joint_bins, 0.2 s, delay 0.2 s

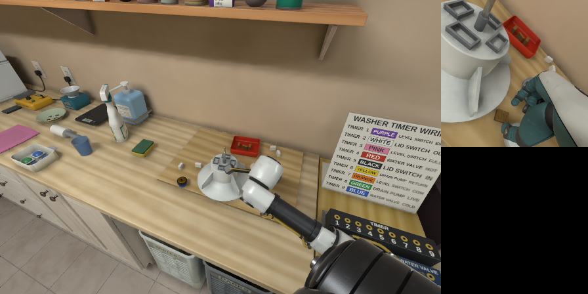R joints -12 41 124 8 -87 63, 370 -420 956, 0 -1 -100, 72 -69 1, 18, tips 15 24 124, 15 70 126, 6 44 74, -10 40 66, -21 39 60. Torso joints 424. Base. Head -35 40. Camera 61 -54 1537, 63 -44 -65, -57 -82 0

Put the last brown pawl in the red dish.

128 124 121 127 135 126 48 128 128 128 128 128 128 128 128 128 128 128 128 128 128 128 128 128 128 128 128 128
